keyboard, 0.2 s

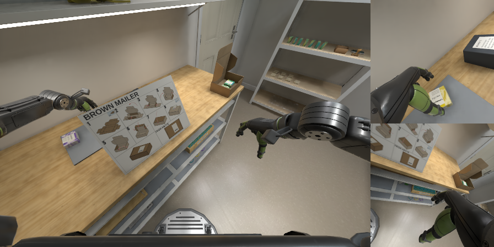R 237 388 251, 3 100 -7, -34 8 94, 91, tips 15 -6 124, 24 100 126, 6 99 125, -10 40 66, -21 40 59. L -512 475 517, 15 98 16, 46 7 -88, 82, tips 15 0 126, 24 -97 126, 6 -97 125, -10 -40 65, -21 -39 59. Base. Head 0 48. Camera 1423, 0 74 67, 100 0 0

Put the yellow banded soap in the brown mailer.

R> w1 x1 L> d2 f26 w2 e1 x1 index 0 2 0 middle -1 1 0 ring 0 -1 0
